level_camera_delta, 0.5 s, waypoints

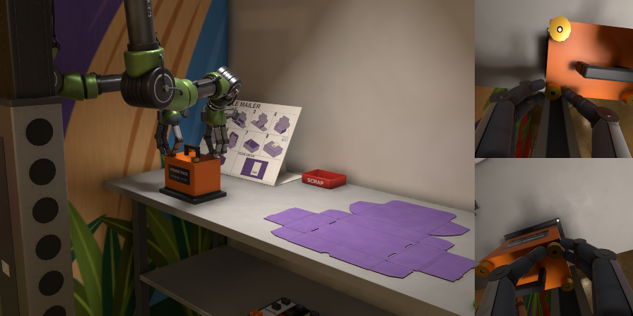R -68 338 1572, 1 100 -1, 53 -2 -85, 22, tips 0 -20 143, 12 18 145, -12 20 146. L -217 340 1603, -1 100 0, 70 1 -71, 26, tips 0 22 145, 12 -21 146, -12 -21 146. Base. Camera 1285, 0 22 98, 100 -1 0

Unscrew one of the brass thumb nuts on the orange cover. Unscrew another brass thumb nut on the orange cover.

R501500501502596499494t500503503i500498501m500496501 L500499500499597499494t500497501i500502501m500504500 B500500500
